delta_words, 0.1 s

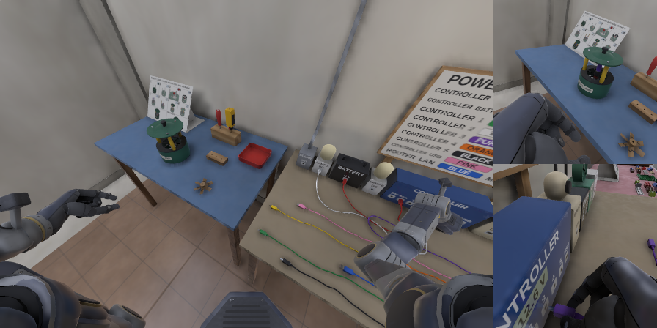R 756 629 311, 31 83 45, 83 0 -56, 2, tips 16 35 124, 16 58 126, 7 45 64, -10 43 56, -22 41 51. L -382 411 247, 56 70 45, 62 0 -78, 9, tips 15 -30 124, 15 -64 126, 7 -44 74, -10 -40 66, -21 -39 59. Base. Head 0 46. Camera 672, 0 72 70, 100 0 0

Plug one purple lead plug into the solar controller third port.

R right 2 away 4 tipaway 0 close 2t500508498i501492498m500500500r500500500l501499500 L right 0 open 1t501500500i500500500m500500500r500500500l500500500 B500500500
